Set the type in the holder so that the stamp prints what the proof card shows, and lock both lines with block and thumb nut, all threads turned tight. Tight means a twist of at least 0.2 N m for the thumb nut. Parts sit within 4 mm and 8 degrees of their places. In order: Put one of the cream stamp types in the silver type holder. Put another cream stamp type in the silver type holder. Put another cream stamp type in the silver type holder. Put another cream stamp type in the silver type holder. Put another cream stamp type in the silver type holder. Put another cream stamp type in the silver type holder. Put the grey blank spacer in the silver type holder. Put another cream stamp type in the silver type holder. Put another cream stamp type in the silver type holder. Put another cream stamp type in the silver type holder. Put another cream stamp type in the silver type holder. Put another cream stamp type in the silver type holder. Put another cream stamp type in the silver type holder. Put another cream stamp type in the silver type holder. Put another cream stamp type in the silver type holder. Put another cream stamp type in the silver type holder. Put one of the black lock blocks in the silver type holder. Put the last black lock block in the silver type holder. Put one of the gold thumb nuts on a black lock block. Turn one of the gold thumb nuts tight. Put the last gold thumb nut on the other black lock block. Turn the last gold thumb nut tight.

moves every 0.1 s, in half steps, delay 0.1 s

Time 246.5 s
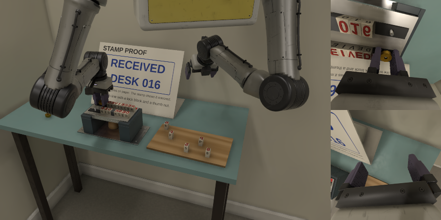C531 R536619517489582556598500520094e583590422 L435643499500600500405500532024e425591418

L500500500500524500500e486494502
L500500500500550500500
L500500500500580500500
L500500500500600500500
L500500500500610500500
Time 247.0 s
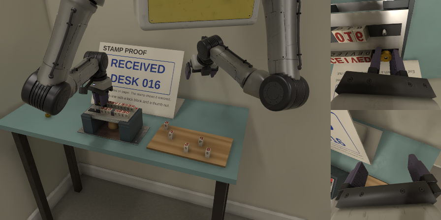C531 R536619517489582556598500520094e583590422 L435643499500600500420500561023e418588420

L500500500500612500500e428462531
L500500500500612500500
L500500500500612500500
L500500500500614500500
L500500500500612500500e457466535
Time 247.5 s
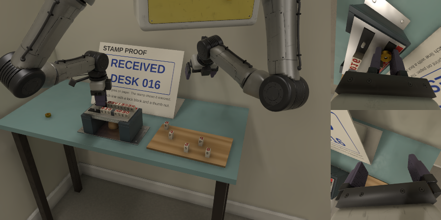C531 R536619517489582556598500520094e583590422 L435643499500600500506500600023e400578428

L500500500500612500500
L500500500500612500500
L500500500500612500500
L500500500500612500500
L500500500500612500500e480476529
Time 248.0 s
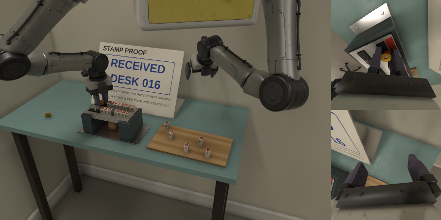C531 R536619517489582556598500520094e583590422 L435643499500600500587500549023e389569437

L500500500500608500500
L500500500500594500500
L500500500500572500500
L500500500500540500500
hold
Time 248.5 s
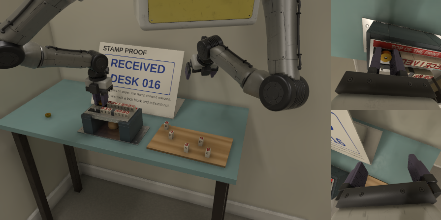C531 R536619517489582556598500520094e583590422 L435643499500600500594500465023e385564444

hold
hold
L500500500500500500510
L500500500500500500509
hold
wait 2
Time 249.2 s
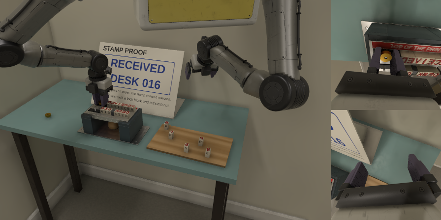C531 R536619517489582556598500520094e583590422 L435643499500600500591500459029e385563444

hold
L500490500
L500474500
L498470502500486502500
L498484502500462500500
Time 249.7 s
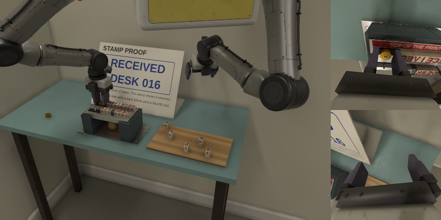C531 R536619517489582556598500520094e583590422 L435641499500600500591500459032e384562444

L502498500500434500500
L502500498500410500500e516524475
L502500498500394500500
L500500500500388500500
L500500500500388500500
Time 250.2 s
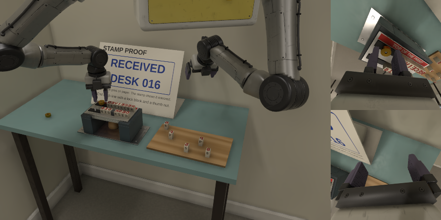C531 R536619517489582556598500520094e583590422 L435639499500600500600500510032e386565439

L500500500500388500500e529530467
L500500500500388500500
L500502500500388500500
L500502500500388500500e545536465
L500500500500386500500
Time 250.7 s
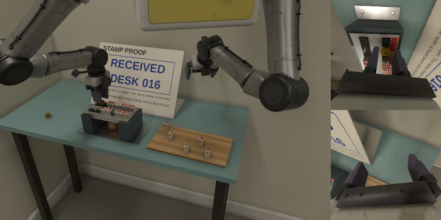C531 R536619517489582556598500520094e583590422 L435639500500600500537500593032e393573432

L502500500500388500500
L500500500500388502500
L500500500498388502500e572546467
L500500500500388500500
L502502500500400500500
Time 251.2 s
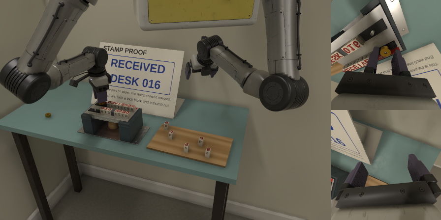C531 R536619517489582556598500520094e583590422 L435639499500600500450500586032e408583423

L500500500500418500500
L500508500500446500500
L500524500500474500500
L500528500500494502482
L500518500
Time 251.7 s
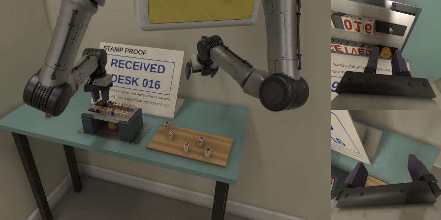C531 R536619517489582556598500520094e583590422 L435641499501600500405501532032e422590419

hold
L500500500
hold
hold
L500500500500504500500
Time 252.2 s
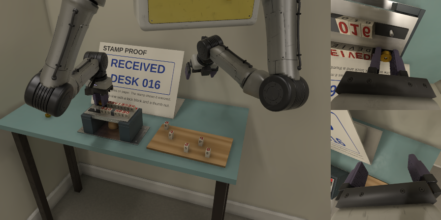C531 R536619517489582556598500520094e583590422 L435643499500600500405500532024e422590419

L500500500500512500500
L500500500500518500500
L500500500500520500500
L500500500500496500500
hold
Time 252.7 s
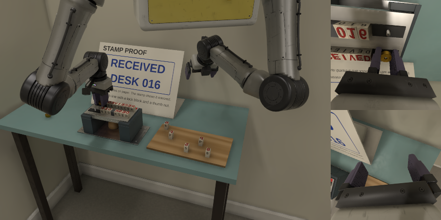C531 R536619517489582556598500520094e583590422 L435643499500600500410500543023e420589419

hold
hold
hold
L500498500500524500500
L500498500500550500500
L500498500500580500500
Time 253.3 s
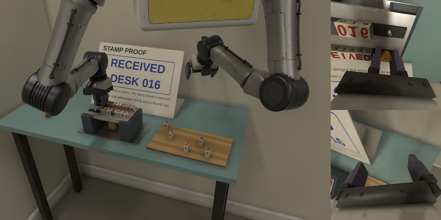C531 R536619517489582556598500520094e583590422 L435643499500600500407500538023e420589419

L500498500500598500500
L500498500500608500500e430462531
L500496500500610500500
L500496500500610500500
L500496500500610500500
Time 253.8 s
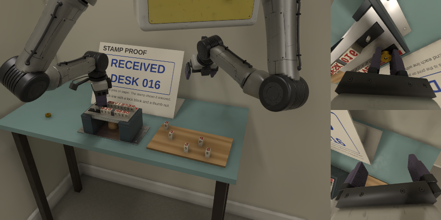C531 R536619517489582556598500520094e583590422 L435643499500600500471500596023e403580426

L500496500500610500500e457466535
L500496500500606500500
L500500500500482500500
hold
hold
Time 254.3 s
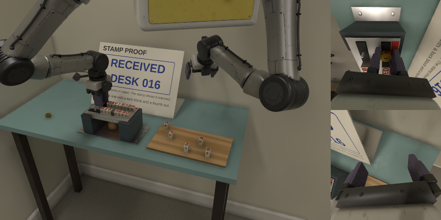C531 R536619517489582556598500520094e583590422 L435643499500600500537500593024e394574432

hold
hold
L502500500500516500500
L502498500500534500500
L502498500500554500500
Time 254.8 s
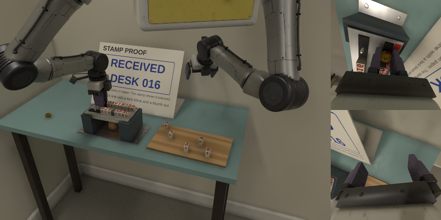C531 R536619517489582556598500520094e583590422 L435643499500600500524500597023e395575431

L500498500500568500500
L500498500500574500500
L498498500500574500500
L500500500500574500500
L500500500500574500500
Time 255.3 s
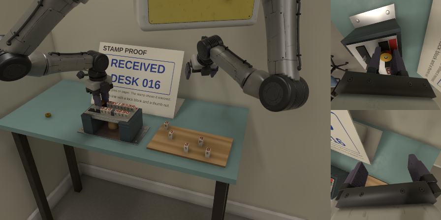C531 R536619517489582556598500520094e583590422 L435643499500600500567500574025e390570437

L500500500500574500500e487486518
L500500502500572500500
L500498500500576500500
L500498500500574500500
L500498500500562500500
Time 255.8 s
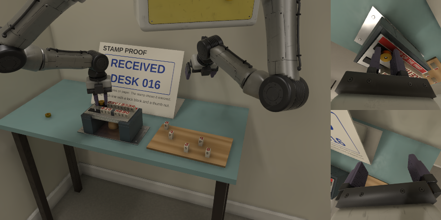C531 R536619517489582556598500520094e583590422 L435643499500600500599500512025e386566442

L500500500498546500500
L500500500498526500500
hold
hold
L500500500502512500500
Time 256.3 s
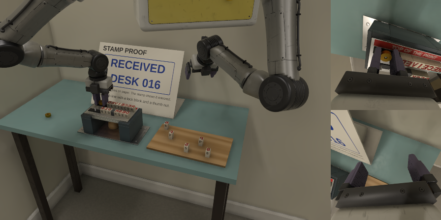C531 R536619517489582556598500520094e583590422 L435643499500600500597500477024e384564444

L500500500502526500500
L500500500500534500500
L500500500498536500500
L500500500500496500500
hold
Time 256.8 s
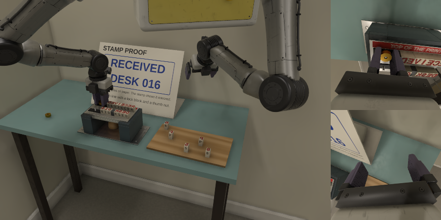C531 R536619517489582556598500520094e583590422 L435643499500600500591500459024e384562446

hold
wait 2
L500500500500500500510
L500500500500500500509
hold
hold
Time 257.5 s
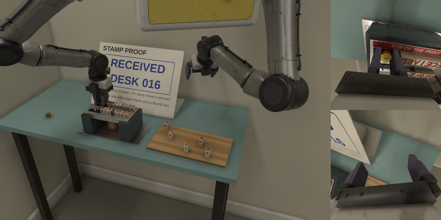C531 R536619517489582556598500520094e583590422 L435643499500600500594500466026e384563445

hold
hold
L500498500
L500490500
L500478500
L498472500500498500500
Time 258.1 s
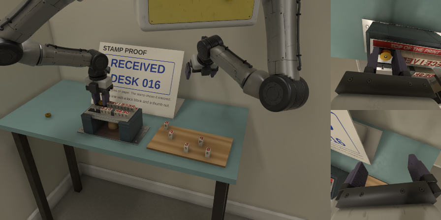C531 R536619517489582556598500520094e583590422 L435642499500600500594500466032e384562445

L494474501500494500500
L481482505500476500500
L461492510500454500504
L435498514500428500500
L416500517500408500500
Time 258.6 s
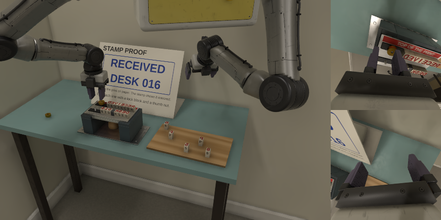C531 R536619517489582556598500520094e583590422 L430637501500600500599500488032e381559444

L406500521500394500500
L404500521500392500500
L404500521500390500500
L404500521500390500500e498494484
L404508521500392500500
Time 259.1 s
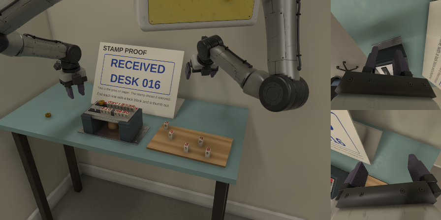C531 R536619517489582556598500520094e583590422 L406637506500600500568500573036e378553439

L406522521500392500500
L406546523500392502500
L406570523500392502500
L410586520500396500500
L416588519500404500500
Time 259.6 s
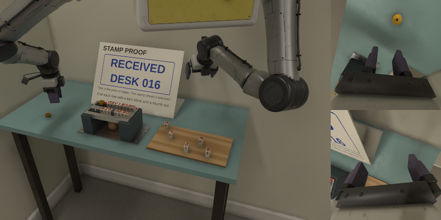C531 R536619517489582556598500520094e583590422 L381648511500600500478500598036e381559440

L438570516500428502500
L461548510500452502500
L481524505500476502500
hold
hold
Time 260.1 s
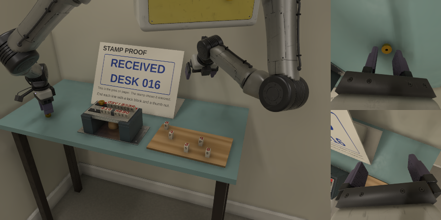C531 R536619517489582556598500520094e583590422 L369661514501600500435501576036e390570449

hold
L500502500500490500500
L500506500500480500500
L500512502500468500500
L500518502500464502500
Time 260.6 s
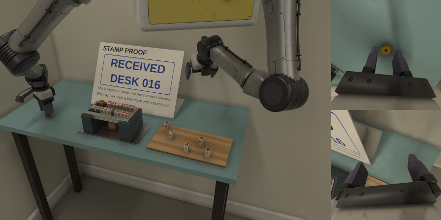C531 R536619517489582556598500520094e583590422 L369661514500600500430500572036e390571449

L500524502500472502500
L500526500
L500520500500496500500
L500510500500498500478
L500504500
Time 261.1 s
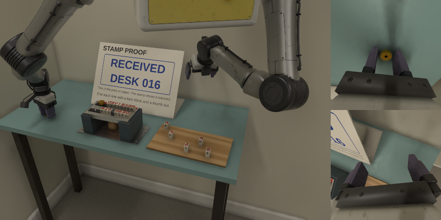C531 R536619517489582556598500520094e583590422 L369667514500600500418500557036e394574452

hold
hold
hold
hold
L502498500500498500500
L510486496500486500500
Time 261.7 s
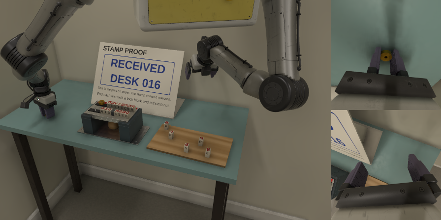C531 R536619517489582556598500520094e583590422 L369667514500600500418500557025e394575452

L519470493500470500500
L536444482500442500500e488490437
L551420476502418500500e488488421
L564406472502402498500
L568402471500394498500
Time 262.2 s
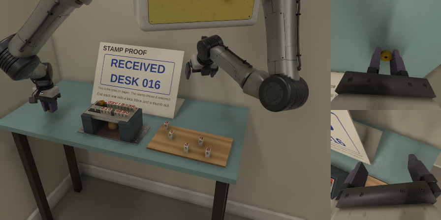C531 R536619517489582556598500520094e583590422 L374659512499600500405499530025e392573440

L570410471500390498500
L570422469500386498500
L572448467500386498500
L574474468500386498500
L574492470500386498500
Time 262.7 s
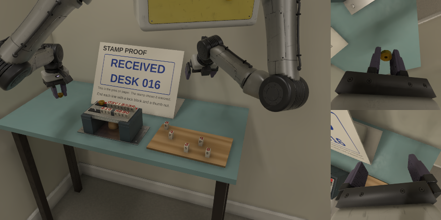C531 R536619517489582556598500520094e583590422 L393636504500600501426500432025e395573423

L574500468500386500500
L572502469500386500500
L572502469500386500500
L572502469500386500500
L572502469500386500500
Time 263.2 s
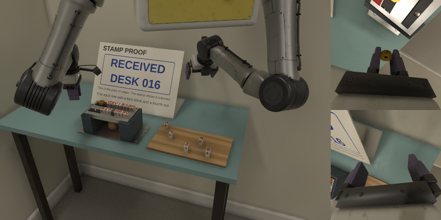C531 R536619517489582556598500520094e583590422 L412635496500600501518501402025e421588414

L570502469500390498500
L567502473500396500500
L551510478498418500500
L534520485498444500500
L515518494500472500500e552502506
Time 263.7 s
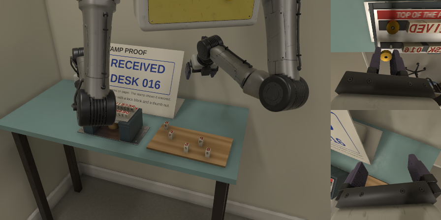C531 R536619517489582556598500520094e583590422 L429636488500600500589500455025e457596412

Le525502504
L502500500
hold
L500500500
L500502502
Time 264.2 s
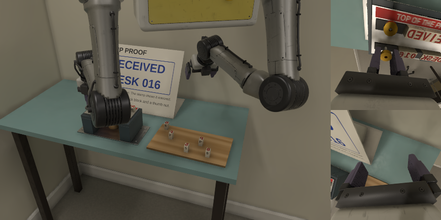C531 R536619517489582556598500520094e583590422 L431638487500600500594500466025e464597412

L498506502
L500508502
L500508500
L500510500
L500510500
